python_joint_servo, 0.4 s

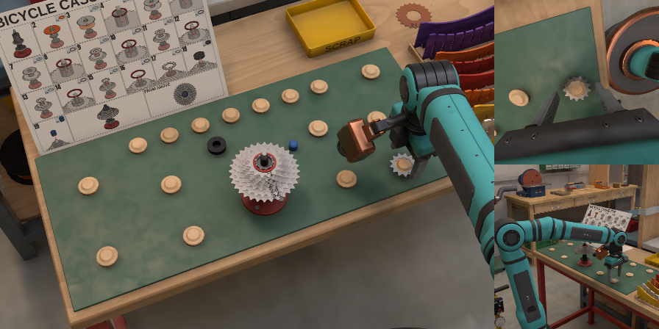R joints 6 -16 121 0 75 -104, 479 -46 35, 0 0 -100, -99 -13 0, 68. Camera -157 408 1143, 53 -11 -84, -24 -97 -2
arm.servo_j([0.109, -0.283, 2.115, -0.003, 1.305, -1.812])
arm.gripper.move(0.068)

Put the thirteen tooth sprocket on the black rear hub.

arm.servo_j([0.108, -0.279, 2.135, -0.003, 1.282, -1.810])
